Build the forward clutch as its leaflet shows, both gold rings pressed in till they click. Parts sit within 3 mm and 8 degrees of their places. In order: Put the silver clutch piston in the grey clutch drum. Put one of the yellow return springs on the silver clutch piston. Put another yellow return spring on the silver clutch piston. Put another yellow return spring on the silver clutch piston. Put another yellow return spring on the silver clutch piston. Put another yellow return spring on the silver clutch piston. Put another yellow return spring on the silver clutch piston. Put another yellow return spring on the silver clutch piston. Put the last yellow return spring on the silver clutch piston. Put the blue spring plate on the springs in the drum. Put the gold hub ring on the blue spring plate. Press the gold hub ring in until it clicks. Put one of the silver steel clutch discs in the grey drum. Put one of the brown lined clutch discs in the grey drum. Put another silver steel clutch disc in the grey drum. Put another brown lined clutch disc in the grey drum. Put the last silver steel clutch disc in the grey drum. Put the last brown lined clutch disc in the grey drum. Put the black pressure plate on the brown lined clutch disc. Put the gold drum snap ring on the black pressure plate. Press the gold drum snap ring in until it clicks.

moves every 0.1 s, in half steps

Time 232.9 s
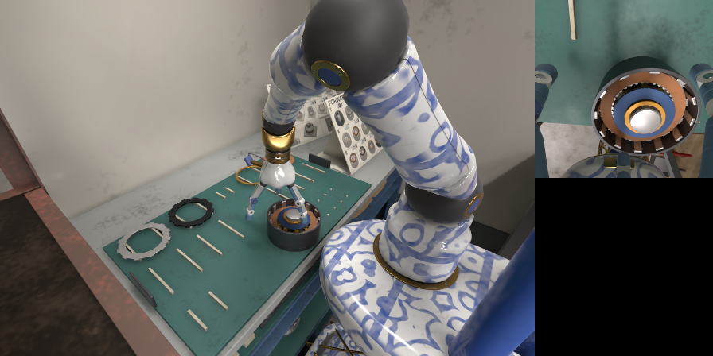C533 R504614389501600500591499541142t500419647i570540647m430540647e520509322

R395508489500504502500e461544486
R391510488
R389514488500504502500
R392514490
R392514490500502504500
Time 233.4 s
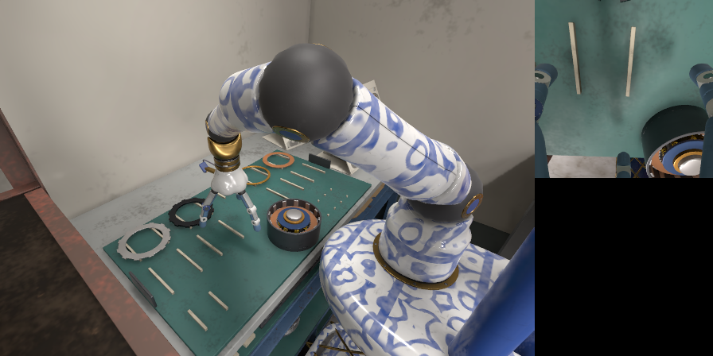C533 R475617387502600501592498538142t500419647i570540647m430540647e509521320

R391514488500504504500e462552514
R391516488e462556518
R390516490500504502500e463556528
R390514490e464556536
R390512492500502504500e465560544
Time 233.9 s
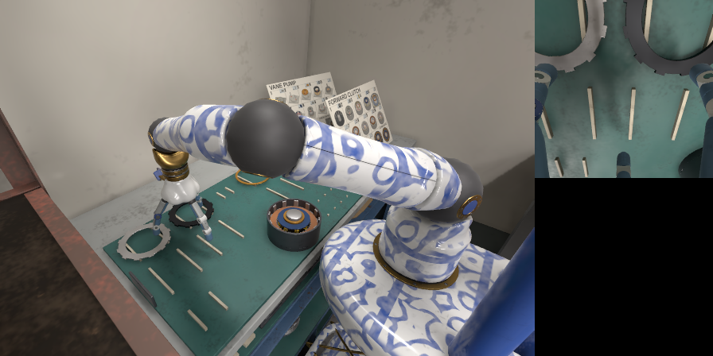C533 R445621384502600501593498536142t500419647i570540647m430540647e498537327

R392514490498504504500
R400514491
R412510495500502504500
R436508495500502504500
R460504498
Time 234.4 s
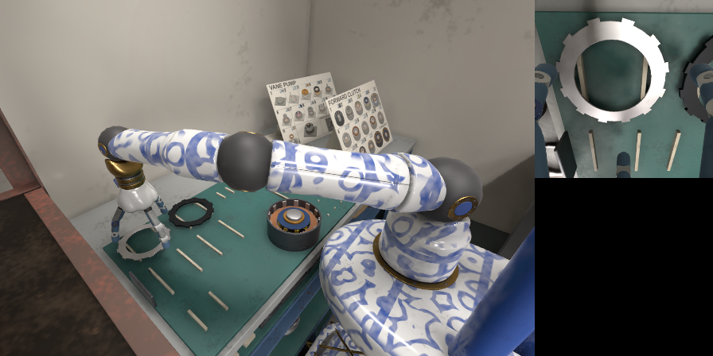C533 R420625381501600501594498533142t500419647i570540647m430540647e492554344

R480500500
hold
hold
hold
hold
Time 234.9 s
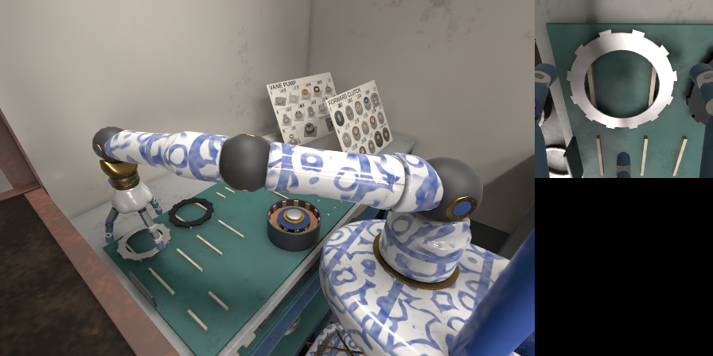C533 R417625381500600500594500533142t500419647i570540647m430540647e491556347

R496508504
R491518505
R491530505
R494534501
R496530502
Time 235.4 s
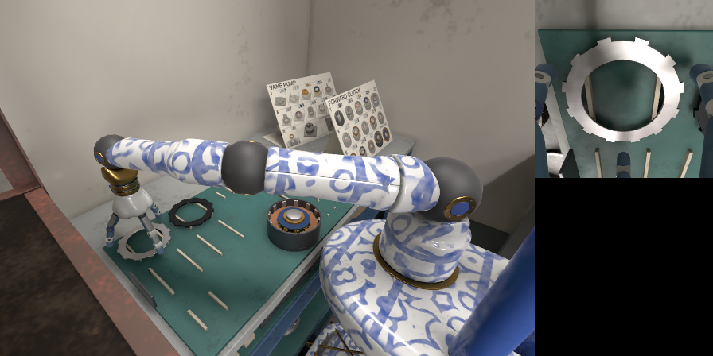C533 R416631382500600500594500533142t500419647i570540647m430540647e491561351

R500524502
R500512500
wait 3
Rt500505500i496498500m503498500
hold
Rm503499499
Rt500503499i497498499m503499499
Rt500503500i497498500m503499500
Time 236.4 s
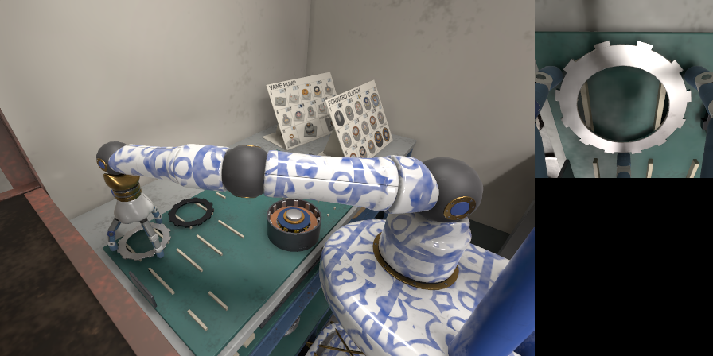C533 R416634382500600500594500533133t500425647i564537647m435538647e491563352

Rt500503500i496498500m504498500
Rt500503500i496498500m504498500
Rt500498500i500501500m504498500
Rt500501501i498499501m502499501
Rt500505502i492495502m506496502
Rt500510502i487492503m511493503
Ri487492502m512493502
R500492500t500509501
R500480500
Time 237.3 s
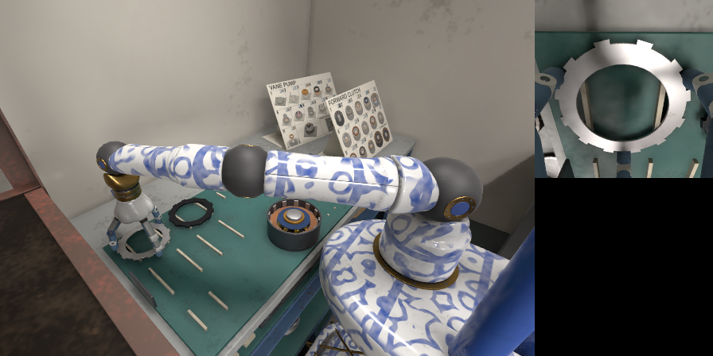C533 R416634382500600500594500533127t500427647i561536647m440535647e491563352

R508468501
R520460502t500510502
R538464504
R556474504e510446431
R574482506
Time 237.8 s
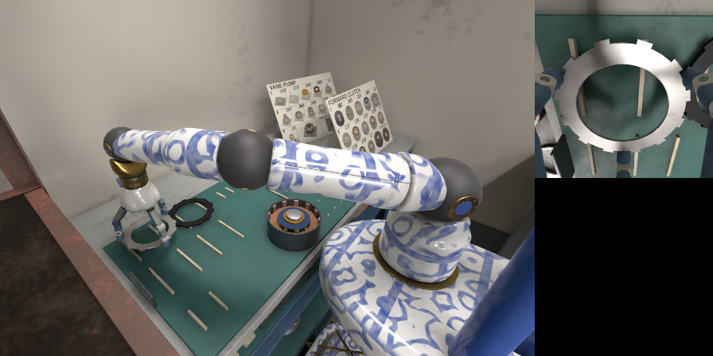C533 R423625383500600500594500533127t500427647i561536647m440535647e492551340

R593482510
R608482510
R614482508
R614482510e535444456
R611482512i489491502
